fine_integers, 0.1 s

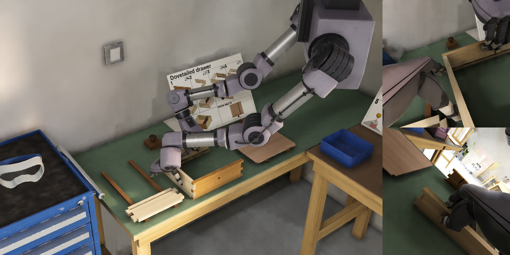R 476 -87 57, 1 4 -100, -77 64 2, 8, tips 15 35 124, 21 59 126, 5 57 125, -11 55 121, -29 54 109. L 559 95 40, -25 -24 -94, -72 70 1, 96, tips 14 12 123, 26 -105 124, 5 -106 125, -16 -106 122, -39 -100 104. Base. Camera 364 1618 1281, 6 -83 -55, -100 -8 1
47592,-8724,5728,-13243,28220,561,759,1548,3526,12369,2147,5873,12551,500,5698,12505,-1146,5480,12099,-2945,5362,10869,55901,9453,3981,10982,-25861,1763,9600,1447,1242,12290,2591,-10539,12445,500,-10641,12548,-1613,-10647,12159,-3937,-10044,10406,0,0,0

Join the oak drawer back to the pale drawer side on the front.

47642,-8667,5727,-13230,28189,579,0,1548,3626,12369,2147,5773,12551,500,5598,12505,-1147,5380,12099,-3037,5321,10865,55900,9452,3982,10956,-25863,1767,9600,1647,1252,12286,2575,-10682,12398,500,-10586,12541,-1577,-10646,12163,-4005,-10199,10385,17,15,-2
